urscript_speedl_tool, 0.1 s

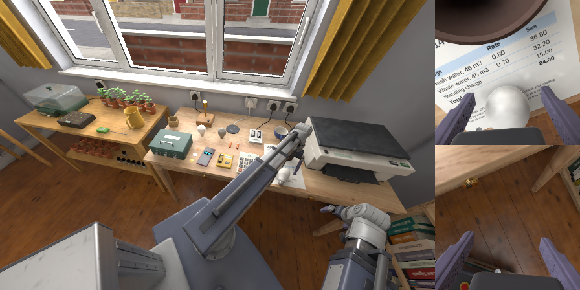R 508 684 189, 23 94 25, 73 0 -68, 80. L 380 686 439, -10 95 -30, 86 -7 -51, 80. Camera 1484, 0 74 67, 100 0 0

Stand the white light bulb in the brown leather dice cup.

speedl(in_tool([0.000, 0.000, 0.000, 0.00, 0.00, 0.00]), a=5) # right
rq_move(0) # right
speedl(in_tool([-0.014, -0.004, 0.006, -0.02, -0.01, -0.03]), a=5) # left
rq_move(102) # left
